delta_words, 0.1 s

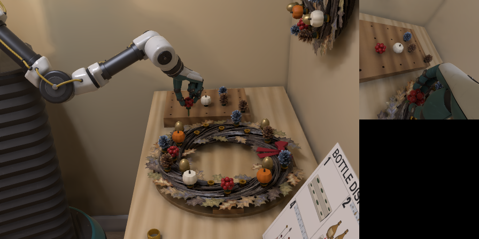R -10 605 1252, -1 100 0, 77 1 64, 26, tips 16 28 124, 24 68 125, 5 69 125, -10 42 56, -22 42 51. Base. Camera 721, -3 47 88, 100 6 0

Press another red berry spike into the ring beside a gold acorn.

R right 20 down 8 near 40 ccw 2 close 15t503532488i498484495m500483494r500500500l501499500 B500500500
